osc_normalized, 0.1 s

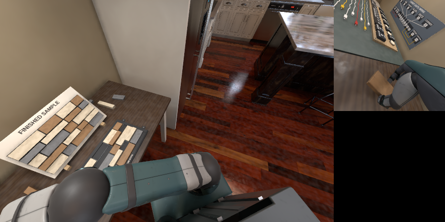R 82 719 910, 11 2 -99, -10 100 1, 23, tips 16 19 124, 15 71 125, 6 44 64. Base. Camera 10 149 1573, 57 -20 -80, -33 -94 0

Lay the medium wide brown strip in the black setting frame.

[0.109, -0.102, 0.000, -0.002, 0.017, -0.062, 0.83, 0.000, 0.000, 0.000, 0.000, 0.000, 0.000, 0.000, 0.006, -0.010, 0.000, 0.000, 0.000]
